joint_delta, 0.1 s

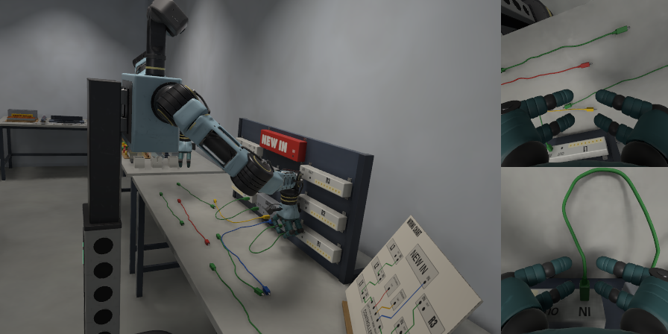R joints 44 34 -64 79 52 -78 -51, 503 -194 60, 5 0 -100, -2 100 0, 27, tips 19 -22 109, 19 21 109, -19 20 109, -19 -21 109. L joints -6 121 -39 130 89 -36 -75, 285 407 173, 2 -1 -100, 29 96 -1, 24, tips 19 20 109, 19 -20 109, -19 -20 109, -19 20 109. Torso joints 806. Base. Camera -184 -1214 589, 44 87 -22, 90 -43 9

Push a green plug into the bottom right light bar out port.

R500502501504501498501497t500502500i500499500m500501500r500500500 L500500500500500500500499t500500500i500500500m500499500r500501500 B500500500
